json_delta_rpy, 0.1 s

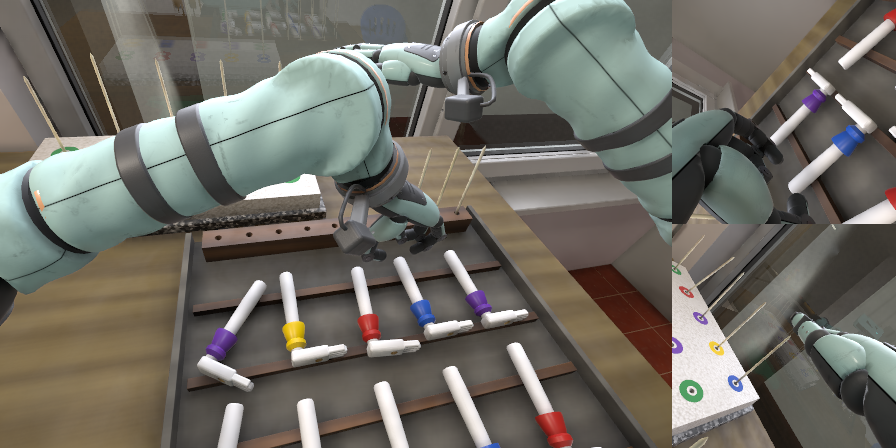R 650 -173 193, 33 20 -92, 79 47 38, 25, tips 46 87 63, 22 121 81, 3 129 86. L 498 -173 91, 3 3 -100, -7 100 3, 18, tips 14 -18 91, 14 -61 91, 6 -36 62. Base. Head -14 23. Camera 288 -24 376, 67 -22 -70, -23 -97 9

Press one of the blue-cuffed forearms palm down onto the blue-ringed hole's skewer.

{"left": {"position": {"x": -12.9, "y": -10.3, "z": -2.2}, "rotation": {"roll": -0.5, "pitch": 4.1, "yaw": -0.7}}}
